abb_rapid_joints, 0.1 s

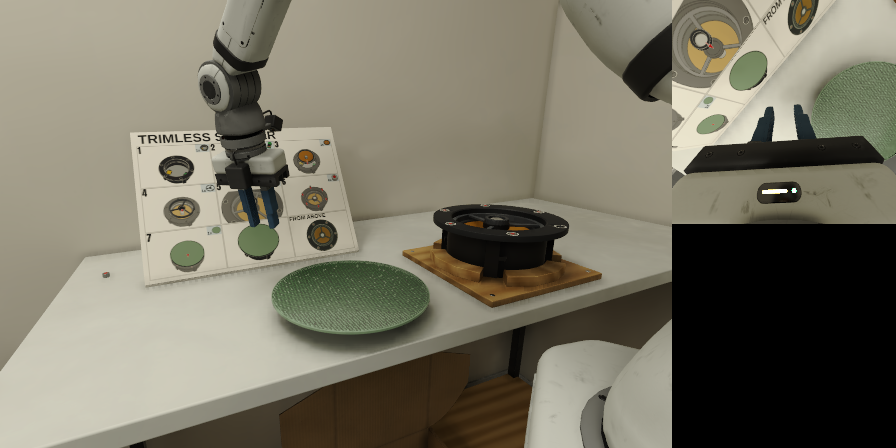R joints 16 35 98 -20 43 76, 603 -212 116, 4 -25 -97, -98 -20 1, 28. Torso joints 495. Camera 174 239 276, 51 -82 -27, -85 -52 -2
MoveAbsJ [16.3,34.5,97.7,-19.5,43.1,76.1], vmax, fine, tool0;
g_MoveTo 27.9;
Set_torso [494.6];

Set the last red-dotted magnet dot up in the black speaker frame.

MoveAbsJ [10.9,38.8,90.7,-20.5,44.8,75.0], vmax, fine, tool0;
